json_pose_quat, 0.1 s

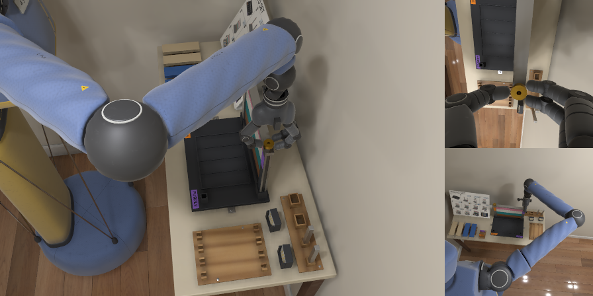R 733 -450 1147, 0 -2 -100, 100 -8 0, 27, tips 0 -27 159, 15 22 160, -15 22 160. Base. Camera 455 -1075 2066, 13 57 -81, 97 -22 0
{"arm": {"position": [0.733, -0.450, 1.147], "rotation": [0.007, 0.734, 0.679, -0.008], "gripper": 0.027, "thumb": [0.000, -0.027, 0.159], "index": [0.015, 0.022, 0.160], "middle": [-0.015, 0.022, 0.160]}, "base": [0.000, 0.000, 0.000]}

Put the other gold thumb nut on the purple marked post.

{"arm": {"position": [0.733, -0.450, 1.150], "rotation": [0.008, 0.581, 0.814, -0.007], "gripper": 0.030, "index": [0.015, 0.026, 0.160], "middle": [-0.015, 0.026, 0.160]}}
